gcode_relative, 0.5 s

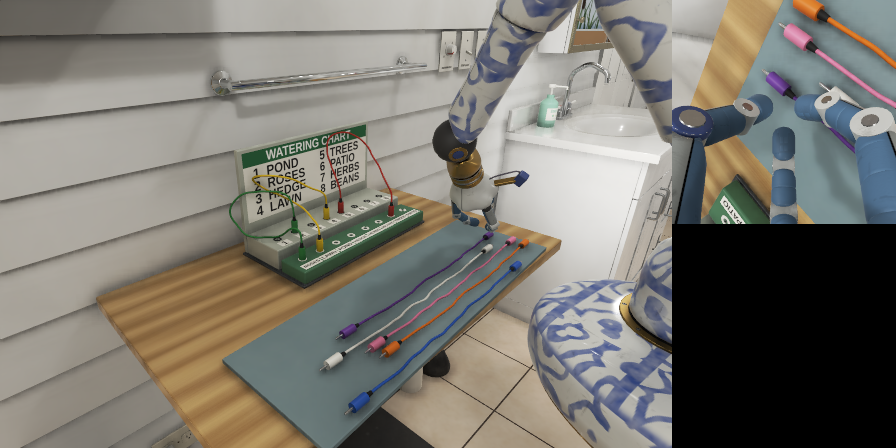R 457 -89 73, 11 -60 -79, -15 78 -61, 20, tips 0 -18 146, 15 9 147, -16 9 146. Base. Camera -53 631 446, 76 -50 -42, -56 -83 -1

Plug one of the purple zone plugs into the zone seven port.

G91 G1 X12.0 Y-35.9 Z-37.7 A0.3 B-0.5 C1.8 S20.0
